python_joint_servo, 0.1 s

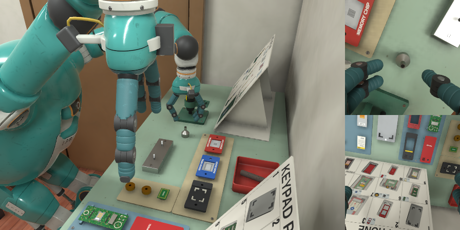R joints 165 35 98 54 52 111 30, 491 -490 357, 0 0 -100, 0 100 0, 126, tips 0 -75 146, 12 74 147, -12 74 147. L joints 138 48 -91 91 108 -83 82, 531 30 82, 0 0 -100, -98 -19 0, 49, tips 0 34 145, 12 -32 147, -12 -32 146. Torso joints 295. Base. Camera 563 -793 552, -8 87 -49, 100 9 -1
right.servo_j([2.882, 0.604, 1.712, 0.938, 0.901, 1.933, 0.517])
right.gripper.move(0.126)
right.move_thumb(0.000, -0.075, 0.146)
right.move_index(0.012, 0.074, 0.147)
right.move_middle(-0.012, 0.074, 0.147)
left.servo_j([2.400, 0.830, -1.583, 1.584, 1.889, -1.455, 1.425])
left.gripper.move(0.049)
left.move_thumb(0.000, 0.034, 0.145)
left.move_index(0.012, -0.032, 0.147)
left.move_middle(-0.012, -0.032, 0.146)
torso.move(0.295)
base.move(0.000, 0.000, 0.000)

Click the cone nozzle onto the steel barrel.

left.servo_j([2.381, 0.827, -1.596, 1.598, 1.868, -1.426, 1.502])
left.gripper.move(0.050)
left.move_index(0.012, -0.033, 0.147)
left.move_middle(-0.012, -0.033, 0.146)
